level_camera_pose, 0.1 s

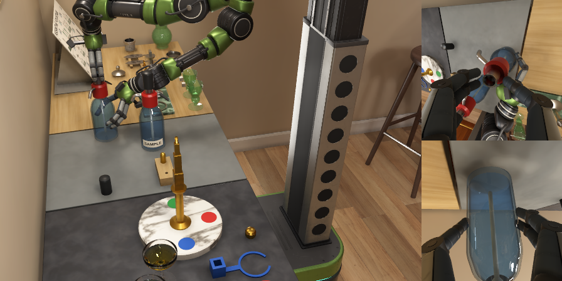R -373 875 1418, -64 59 -50, 61 0 -79, 76, tips 0 -46 145, 12 47 146, -12 46 146. L -373 711 1419, 7 95 -29, -20 30 93, 38, tips 0 28 145, 12 -27 146, -12 -27 146. Base. Camera 951, 0 57 82, 100 0 0
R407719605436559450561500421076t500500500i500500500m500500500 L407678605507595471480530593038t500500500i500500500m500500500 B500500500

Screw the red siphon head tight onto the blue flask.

R407718605436559450561500421061t500530496i500475496m500476496 L407678605508595471476530593039
